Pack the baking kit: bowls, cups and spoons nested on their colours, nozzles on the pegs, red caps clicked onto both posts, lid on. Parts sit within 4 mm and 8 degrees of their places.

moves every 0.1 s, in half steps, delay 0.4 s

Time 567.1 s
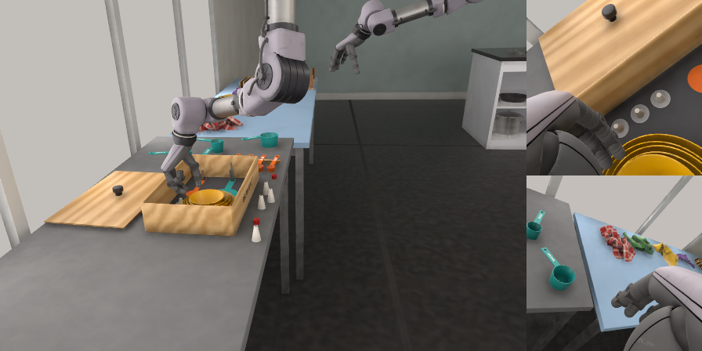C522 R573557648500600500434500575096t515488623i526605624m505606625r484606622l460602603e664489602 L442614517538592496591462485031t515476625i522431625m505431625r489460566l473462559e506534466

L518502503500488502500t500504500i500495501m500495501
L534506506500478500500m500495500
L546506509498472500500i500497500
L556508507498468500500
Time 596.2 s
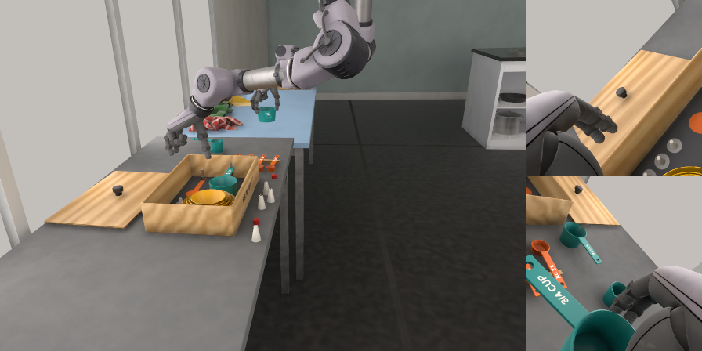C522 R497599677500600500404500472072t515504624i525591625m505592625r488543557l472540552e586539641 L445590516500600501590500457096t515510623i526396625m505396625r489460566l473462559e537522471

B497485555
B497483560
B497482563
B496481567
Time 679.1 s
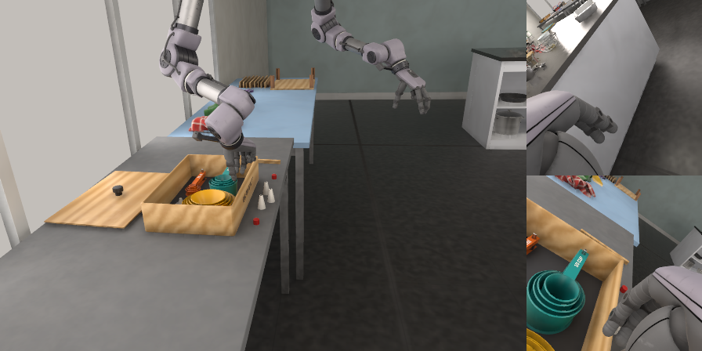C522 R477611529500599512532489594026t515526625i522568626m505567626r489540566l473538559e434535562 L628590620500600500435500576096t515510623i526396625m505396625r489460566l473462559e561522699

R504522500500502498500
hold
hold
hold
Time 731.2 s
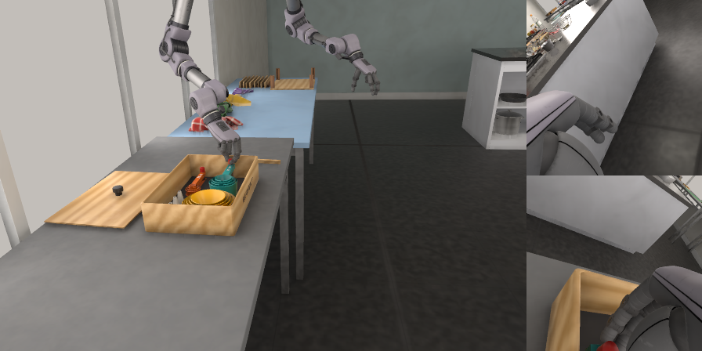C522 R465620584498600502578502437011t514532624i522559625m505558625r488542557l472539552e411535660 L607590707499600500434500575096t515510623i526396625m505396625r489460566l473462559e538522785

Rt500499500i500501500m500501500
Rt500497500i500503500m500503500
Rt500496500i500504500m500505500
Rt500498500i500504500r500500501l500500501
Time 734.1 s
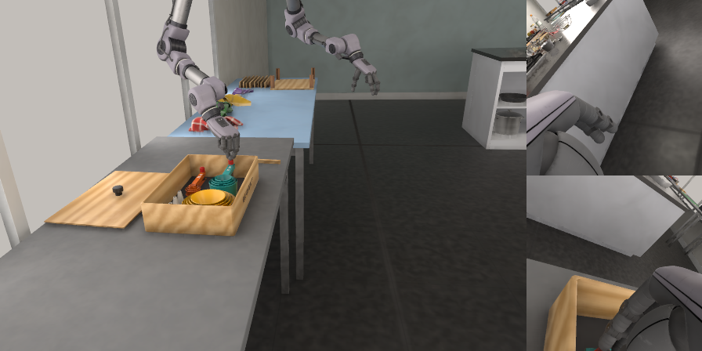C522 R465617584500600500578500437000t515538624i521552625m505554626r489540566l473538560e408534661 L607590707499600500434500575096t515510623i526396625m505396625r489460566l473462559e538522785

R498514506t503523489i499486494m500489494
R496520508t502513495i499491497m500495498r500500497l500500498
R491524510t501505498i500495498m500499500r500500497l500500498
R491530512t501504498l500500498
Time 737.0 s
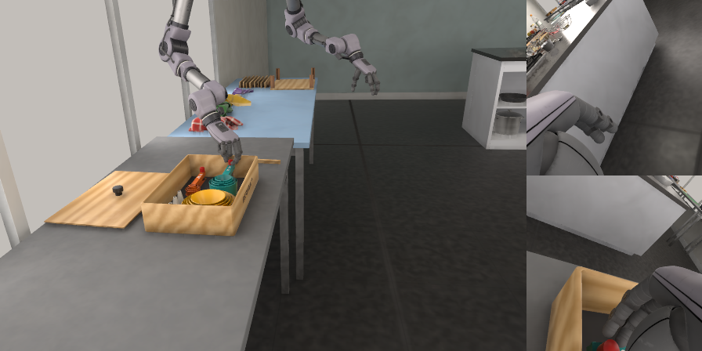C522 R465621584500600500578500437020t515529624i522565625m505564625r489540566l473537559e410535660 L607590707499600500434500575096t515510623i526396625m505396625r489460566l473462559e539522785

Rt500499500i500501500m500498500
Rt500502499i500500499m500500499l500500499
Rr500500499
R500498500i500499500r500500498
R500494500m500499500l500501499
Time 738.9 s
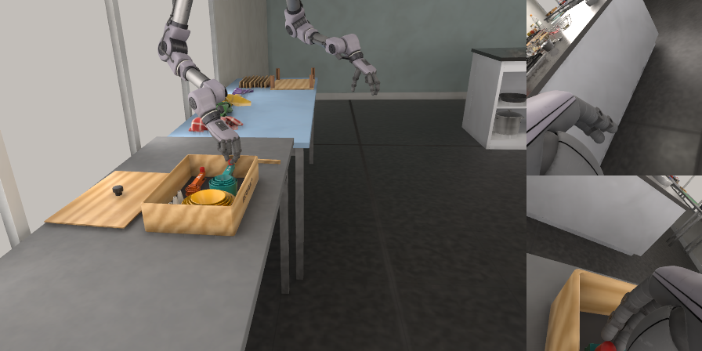C522 R465620584500600500578500437015t515532624i522563625m505562625r489540564l473538558e410535661 L607590707499600500434500575096t515510623i526396625m505396625r489460566l473462559e538522785

R447470489500528500500t500488500i501511500m500511500
R439482485500534500500t500491500
R439494483500536500500m500505500
R437500485500536500500l500500501
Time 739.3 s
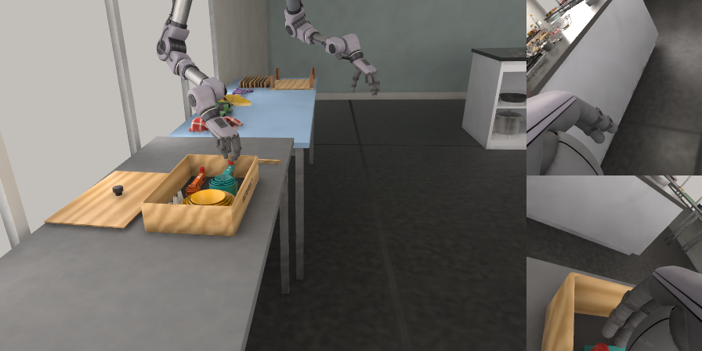C522 R464616583500600500577500436024t515528624i522567625m505567625r489540564l473538558e407534661 L607590707499600500434500575096t515510623i526396625m505396625r489460566l473462559e539522785

R435500484498536500500
R437500485498536500500
R435500484500536500500
R435502484500536502500
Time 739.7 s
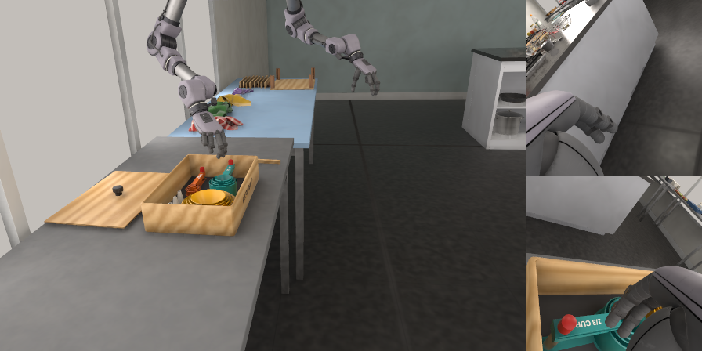C522 R452612580500600501559500419047t515516624i523578625m505578626r489540566l473538559e398530662 L607590707499600500434500575096t515510623i526396625m505396625r489460566l473462559e539522785

R437500483500536502500
R437500485500536500500
R435500484500536500500
R435502484500536500500
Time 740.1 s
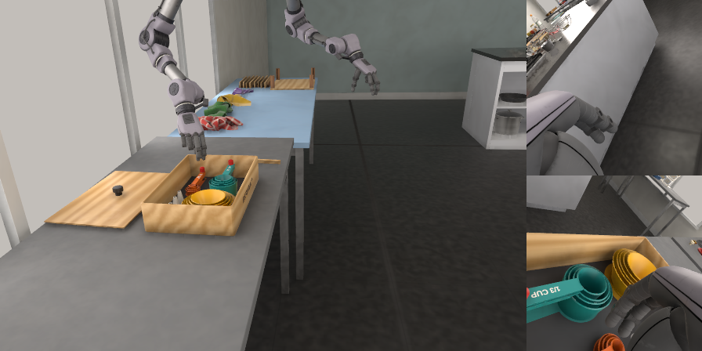C522 R437612577500600500535500406048t515515624i523578625m505578626r489540566l473538560e392525661 L607590707499600500434500575096t515510623i526396625m505396625r489460566l473462559e539522785

R437500483498538500500
R437500483498538500500
R437500485500536500500
R437500485500534502500
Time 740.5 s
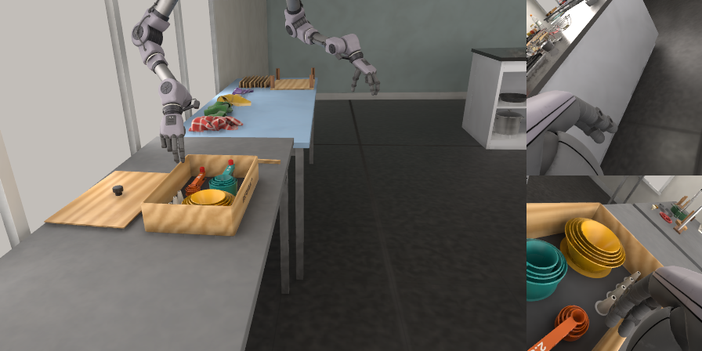C522 R423612573500600501508501400048t515515624i523578625m505578626r489540566l473538560e387522659 L607590707499600500434500575096t515510623i526396625m505396625r489460566l473462559e539522785

R437500485500536502500
R437500483500536500500
R435500482500536500500
R435498482500536502500
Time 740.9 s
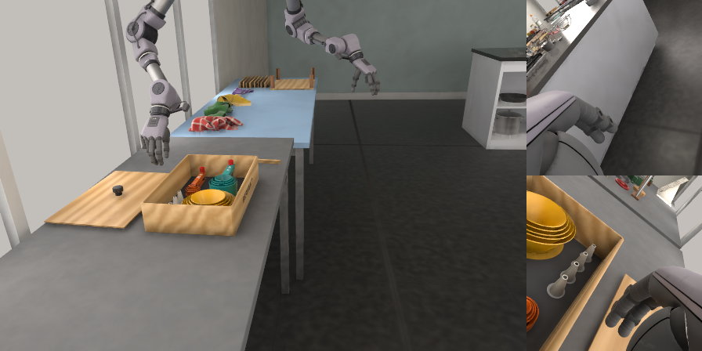C522 R408612570500600500480500402048t515515624i523578625m505578626r489540566l473538560e383518655 L607590707499600500434500575096t515510623i526396625m505396625r489460566l473462559e539522785

R437500485500536502500
R437502485500536500500
R437506485500536500500
R441522483500532502500
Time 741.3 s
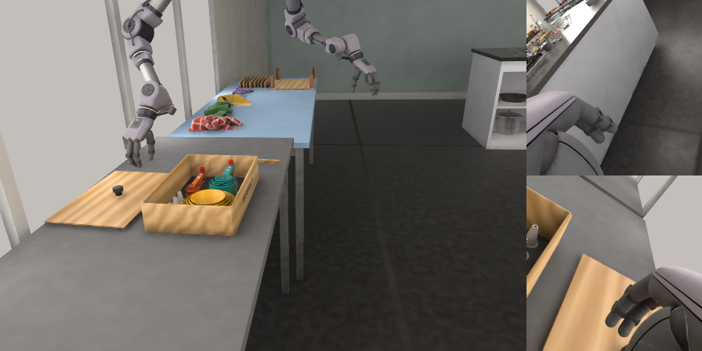C522 R394612566500600500454500411048t515515624i523578625m505578626r489540566l473538560e381516650 L607590707499600500434500575096t515510623i526396625m505396625r489460566l473462559e539522785

R447540485500528502500
R468546494500518500500
R488536499500508500500
R498522502
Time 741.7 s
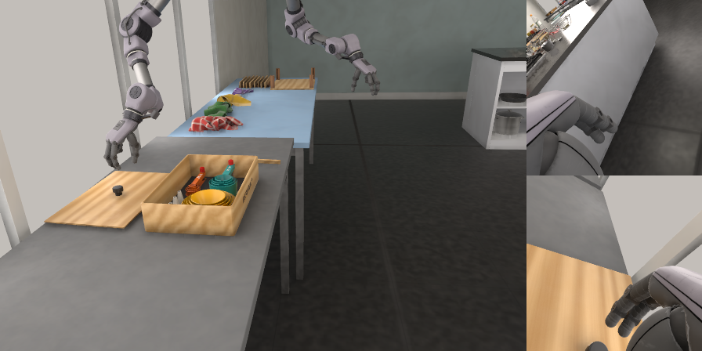C522 R380613562500600500431500427048t515515624i523578625m505578626r489540566l473538560e382515645 L606590707499600500434500575096t515510623i526396625m505396625r489460566l473462559e539522785

hold
hold
hold
R502510498
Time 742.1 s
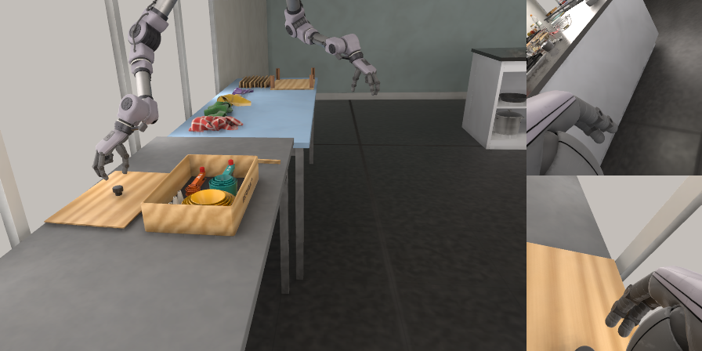C522 R372621561500600500421500438048t515515624i523578625m505578626r489540566l473538560e390522641 L607590707500600500434500575096t515510623i526396625m505396625r489460566l473462559e538522785

R502522498
R504536498
R502544500
R504540500
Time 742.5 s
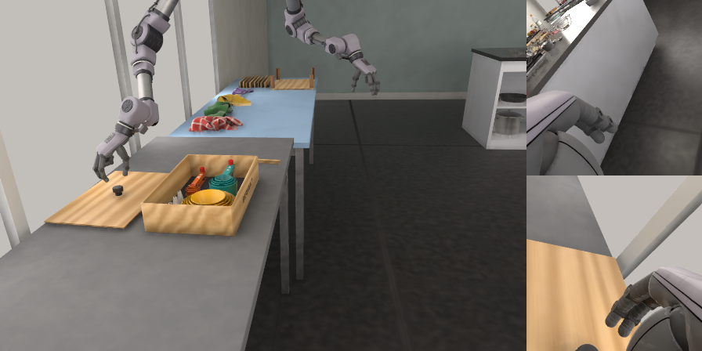C522 R372622561500600500421500438048t515515624i523578625m505578626r489540566l473538560e392523640 L606590707499600500434500575096t515510623i526396625m505396625r489460566l473462559e538522785

R502528500
R500512500
hold
hold
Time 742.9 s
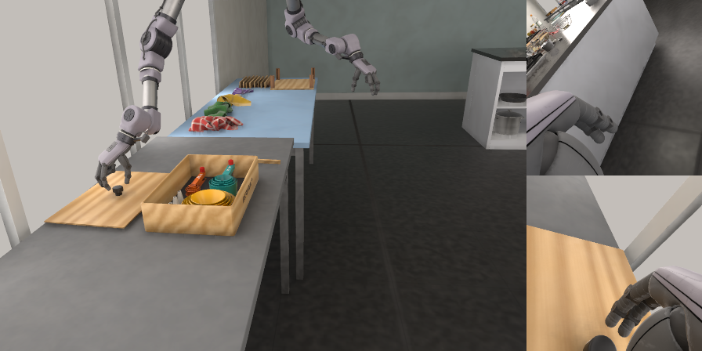C522 R373630560500600500421500438048t515515624i523578625m505578626r489540566l473538560e400527637 L607590707500600500434500575096t515510623i526396625m505396625r489460566l473462559e538522785

hold
Rt500502500i500498500m500498500
Rt500505500i500495500m500495500
Rt500505500m500495500
Rt500505500i500495500m500495500
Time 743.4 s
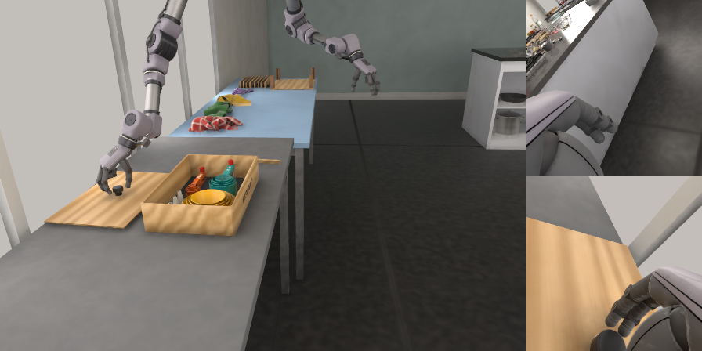C522 R373633560500600500421500438048t515515624i523578625m505578626r489540566l473538560e406529634 L607590707499600500434500575096t515510623i526396625m505396625r489460566l473462559e538522785

Rt500504500i499495500m500494500
Rt500504500i500495500m500495500
Rt500504500i499495500m500494500
Rt500504500i500499500m500499500
Rt500504500i500501500
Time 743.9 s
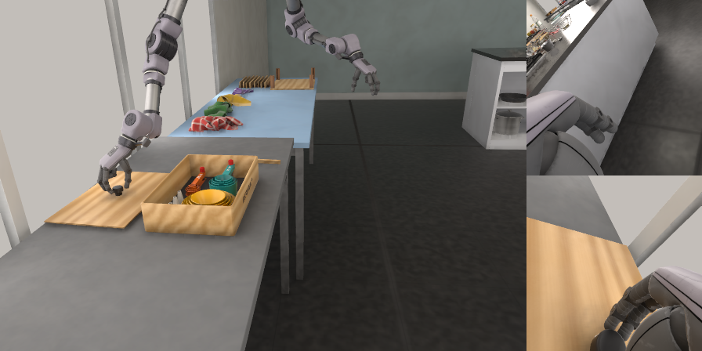C522 R373633560500600500421500438037t515521624i523573625m505572626r489540566l473538560e406529634 L607590707499600500434500575096t515510623i526396625m505396625r489460566l473462559e538522785

Rt500505499i500496499m500496499
Rt502517495i499489497m500489496r500500498l500500498
Rt503529489i499482495m500483493r500500497
R500498500t504533487i499482494m500482492l500500497
R500484500i498482494r500500497
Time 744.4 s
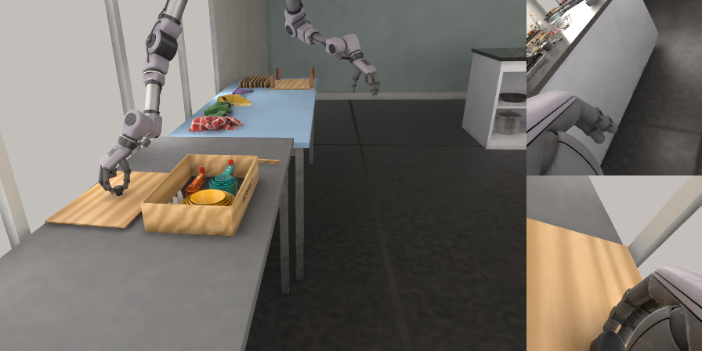C522 R373633560500600500421500438028t515526624i522569625m505568626r489540566l473538560e406529634 L607590707499600500434500575096t515510623i526396625m505396625r489460566l473462559e538522785

R498464498r500500497l500500498
R496434496l500500498
R502406496r500500497l500500498
R518400495
R538406492r500501497l500501498
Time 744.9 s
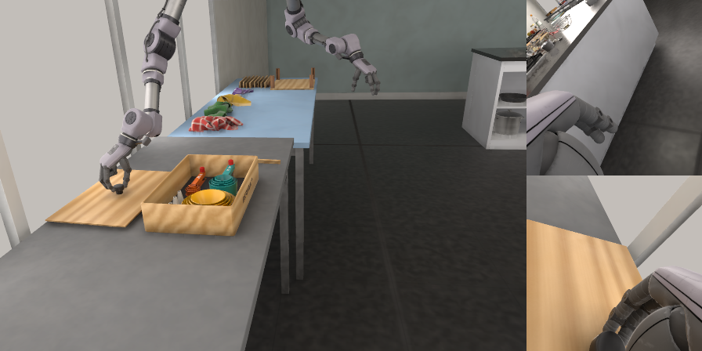C522 R373631561500600500421500438024t515527624i522567625m505566625r489540562l473538557e404529635 L607590707499600500434500575096t515510623i526396625m505396625r489460566l473462559e539522785

R567428488500498500500
R587454483
R601478480502498500500r500501498l500501498
R605492478
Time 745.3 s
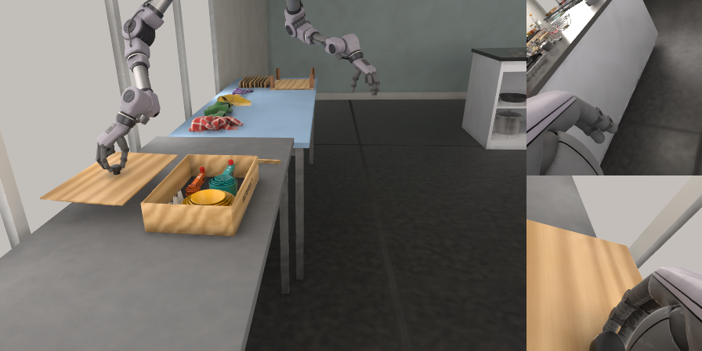C522 R375611560500600500421500438024t515527624i522567625m505566625r489541559l473538555e385518642 L606590707499600500434500575096t515510623i526396625m505396625r489460566l473462559e539522785

R605498478500498500500
R605498478
R605498478500498498500
R605500478500496498500
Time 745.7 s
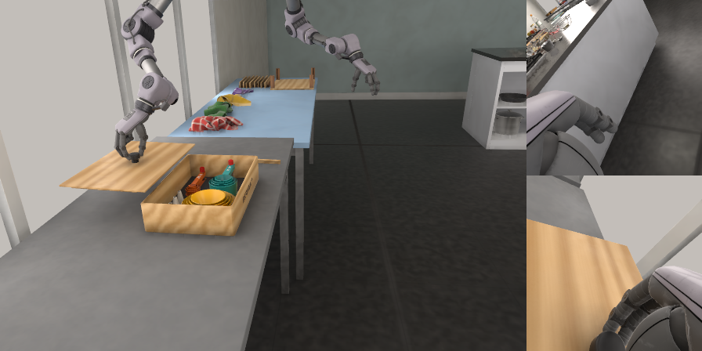C522 R395603556499600500422500437024t515527624i522567625m505566625r488542556l472539552e384517641 L607590707500600500434500575096t515510623i526396625m505396625r489460566l473462559e538522785

R605500480
R603500480
R601502480500498500500
R593504481
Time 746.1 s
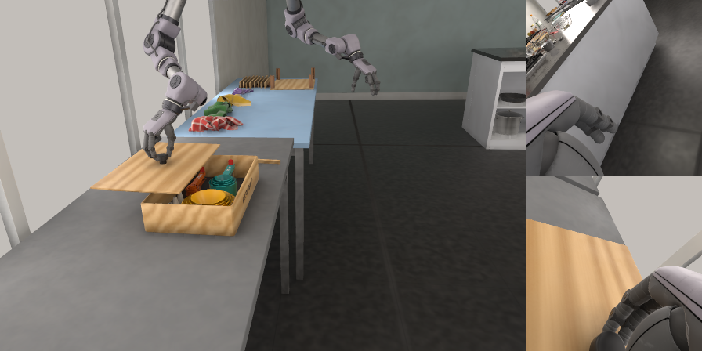C522 R418603551500600500423500436024t515527624i522567625m505566625r488542556l472540552e402529640 L607590707500600500434500575096t515510623i526396625m505396625r489460566l473462559e538522785

R569510486
R542514492
R516508497
R502500498498498500500
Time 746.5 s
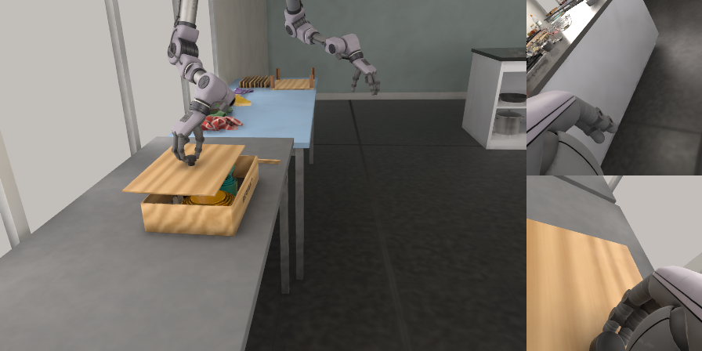C522 R441604547500600501424500435024t515527624i522567625m505566625r488542556l472540552e424536636 L607590707500600500434500575096t515510623i526396625m505396625r489460566l473462559e538522785

hold
hold
R500498500
hold
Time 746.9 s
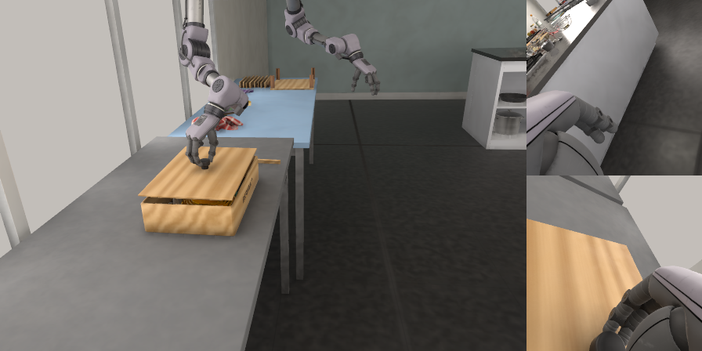C522 R449606546500600500424500435024t515527624i522567625m505566625r488542556l472540552e435537634 L607590707500600500434500575096t515510623i526396625m505396625r489460566l473462559e538522785

R500504500500502500500
R502512500500504500500
R504518500
R502520500
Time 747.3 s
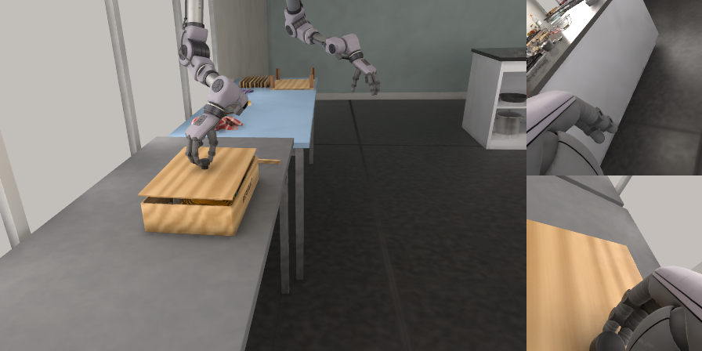C522 R449606546500600500425500434024t515527624i522567625m505566625r488542556l472540552e434537635 L607590707499600500434500575096t515510623i526396625m505396625r489460566l473462559e538522785

R500518500
R500514498
R500510498
hold
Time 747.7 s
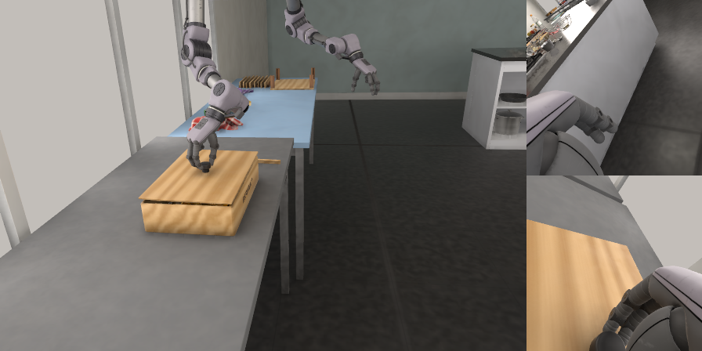C522 R449610546500600500424500435024t515527624i522567625m505566625r488542556l472540552e436537634 L607590707500600500434500575096t515510623i526396625m505396625r489460566l473462559e538522785

hold
Rt502525491i499486496m500487495r500501500
Rt501509498i500495499m500495499r500501500
R500504502t500499500i500501500m500501500r500499500
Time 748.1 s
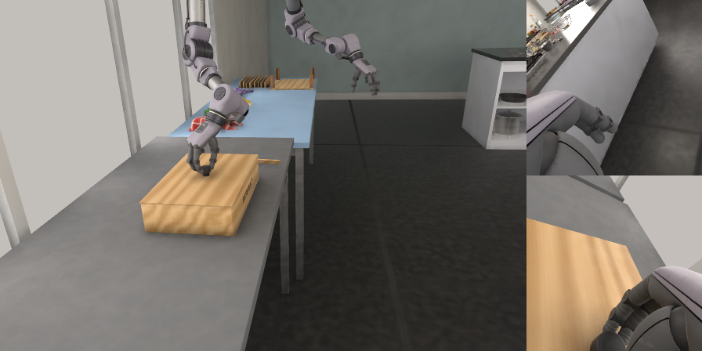C522 R449612545500600500424500435024t515527624i522567625m505566625r488542556l472540552e438537633 L607590707499600500434500575096t515510623i526396625m505396625r489460566l473462559e538522785

R500502502r500499500
Ri500501500m500501500
R500500502t500499500i500501500m500501500
Rt500498500i500503500m500503500
R500498502t500493500i501507500m500507500r500499503l500499502
R500498500t500491500i501510500m500509500r500499505l500499504
R500498500t500489500i501511500m500511500r500500507l501498505
R500496500t500489500i501511500m500511500r500499506l500499505
R498494500t500489500i501511500m500511500r500499505l500499504
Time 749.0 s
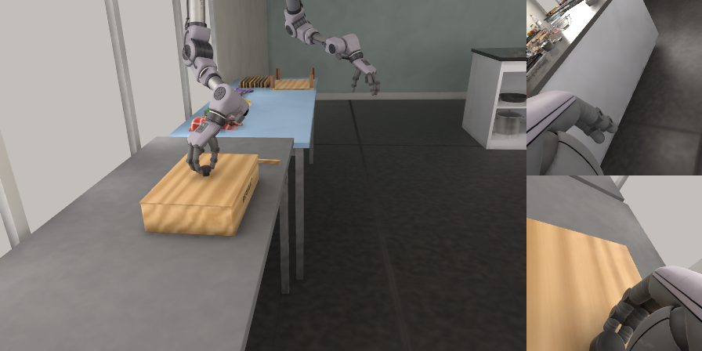C522 R449612546500600500424500435031t515524624i523571625m505570625r488542556l472540552e437537633 L607590707499600500434500575096t515510623i526396625m505396625r489460566l473462559e538522785

R498482500t500489500i501511500m500511500
R500466500r500500502
R502442504i500503500l500500501
R503418510i500499500
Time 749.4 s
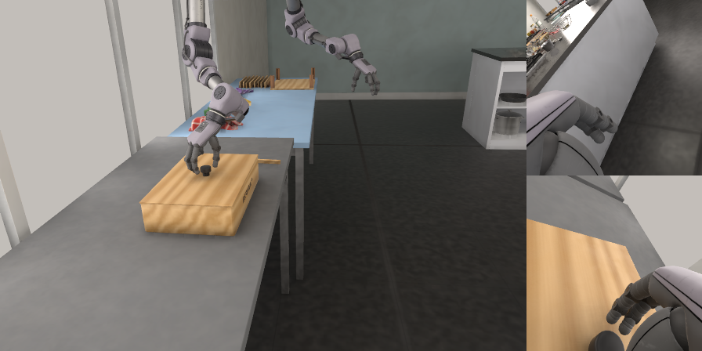C522 R449611546500600500424500435057t515511624i524584625m505583625r489541563l473538557e437537633 L607590707499600500434500575096t515510623i526396625m505396625r489460566l473462559e538522785

R503408520
R504410532
R509426553
R512444567
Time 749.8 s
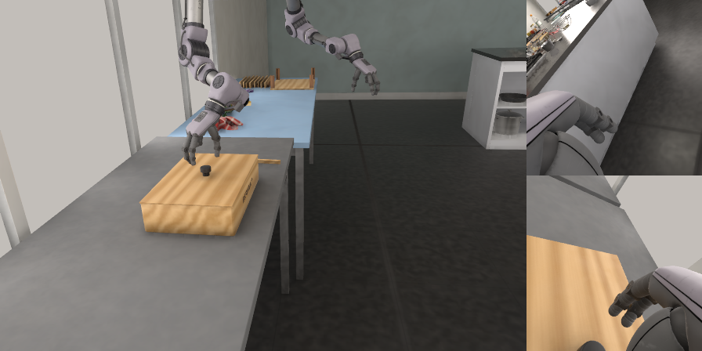C522 R449601546500600499424499435075t514502624i525593625m505592626r489540566l473538559e434537635 L607590707499600500434500575096t515510623i526396625m505396625r489460566l473462559e539522785

R511470559
R508490540
R503498520
hold
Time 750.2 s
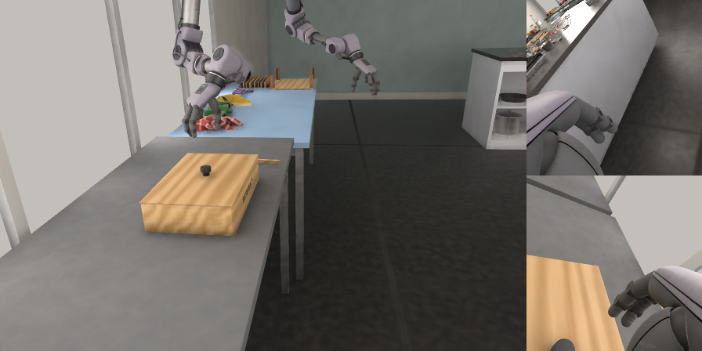C522 R451583555500600499424499435075t514502624i525592625m505592625r489540566l473538560e427538641 L607590707499600500434500575096t515510623i526396625m505396625r489460566l473462559e539522785

hold
hold
hold
hold
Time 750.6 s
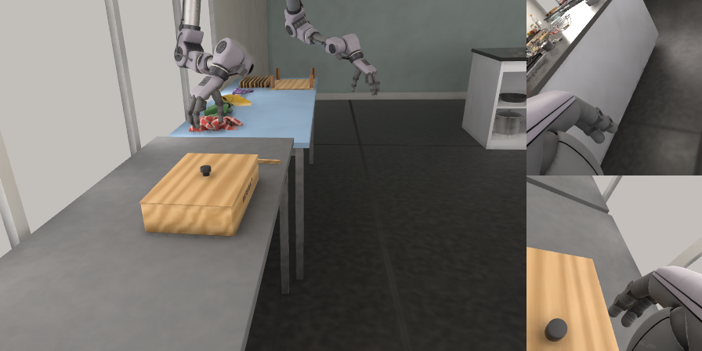C522 R452580563500600500424499435075t514502624i525592625m505592625r489540566l473538560e427539648 L607590707499600500434500575096t515510623i526396625m505396625r489460566l473462559e539522785

hold
hold
hold
hold
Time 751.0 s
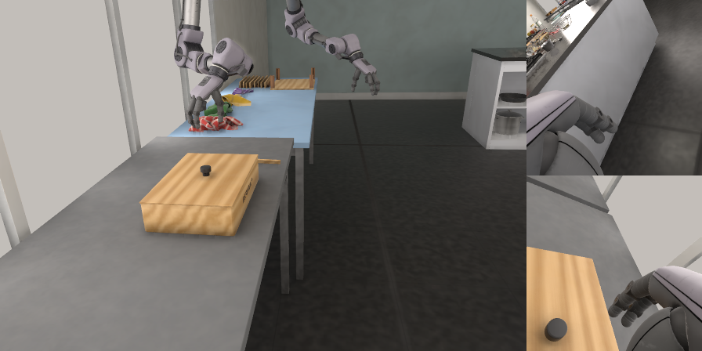C522 R452580563500600500424500435075t514502624i525592625m505592625r489540566l473538560e427539648 L607590707499600500434500575096t515510623i526396625m505396625r489460566l473462559e538522785

hold
hold
hold
hold
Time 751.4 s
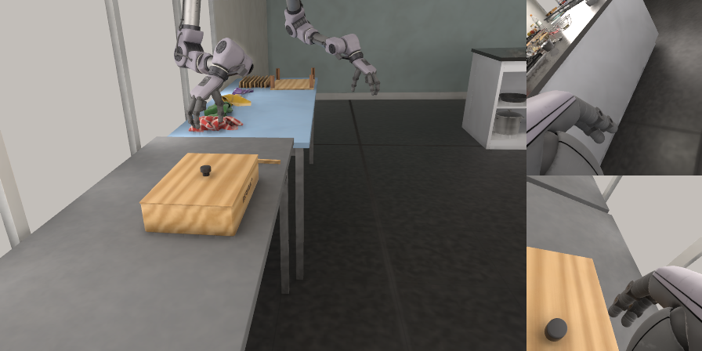C522 R452580563500600500424500435075t514502624i525592625m505592625r489540566l473538560e427539648 L607590707499600500434500575096t515510623i526396625m505396625r489460566l473462559e538522785

done
